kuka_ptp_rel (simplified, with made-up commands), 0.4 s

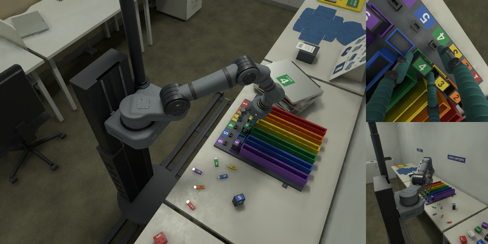R joints -33 -14 64 78 0 58 -70, 416 411 79, -27 0 -96, -96 0 27, 60. Torso joints 856. Base. Camera 591 -477 1192, -33 51 -79, 84 54 0

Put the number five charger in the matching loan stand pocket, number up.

PTP_REL {A1 3.82, A2 0.04, A3 -8.59, A4 9.67, A5 -0.43, A6 -2.18, A7 2.11}
